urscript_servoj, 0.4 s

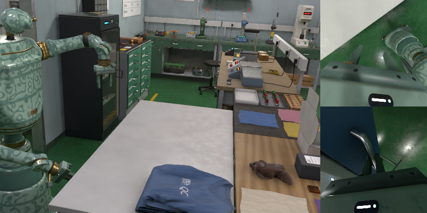R joints 6 22 -29 78 49 -19 -93, 468 -163 703, 69 42 -59, -65 0 -76, 12. L joints 112 53 -104 109 -114 104 -23, 449 258 1081, 1 0 -100, -71 -71 -1, 60. Torso joints 369. Base. Camera 1112 -1409 1599, -18 92 -34, 98 21 5
servoj([0.1052, 0.3800, -0.5121, 1.3669, 0.8573, -0.3319, -1.6272]) # right
rq_move(228) # right
servoj([1.9594, 0.9289, -1.8138, 1.9065, -1.9894, 1.8177, -0.4049]) # left
rq_move(115) # left
set_torso([0.369])
set_base([0.000, 0.000, 0.0000])

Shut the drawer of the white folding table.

servoj([0.1481, 0.3717, -0.5335, 1.3201, 0.8756, -0.3165, -1.6317]) # right
rq_move(255) # right
servoj([1.9591, 0.9285, -1.8140, 1.9046, -1.9889, 1.8176, -0.4064]) # left
set_base([0.000, 0.000, 0.0001])
